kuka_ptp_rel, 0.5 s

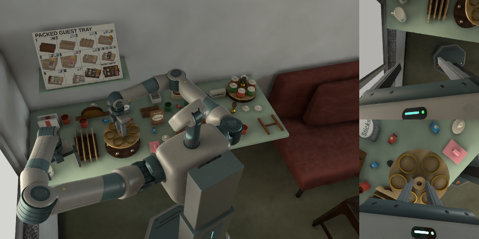R joints 91 0 -94 88 -89 86 -11, 549 129 124, 0 0 -100, -99 -15 0, 40. L joints 19 121 -16 129 117 -76 26, 345 495 290, 0 0 -100, 0 -100 0, 128. Torso joints 667. Base. Camera -576 509 1558, 54 -38 -75, -54 -84 4

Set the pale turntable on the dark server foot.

R: PTP_REL {A1 -1.23, A2 -0.10, A3 -0.89, A4 -0.40, A5 -1.14, A6 -0.95, A7 -0.20}
R: GRIP(30.4)
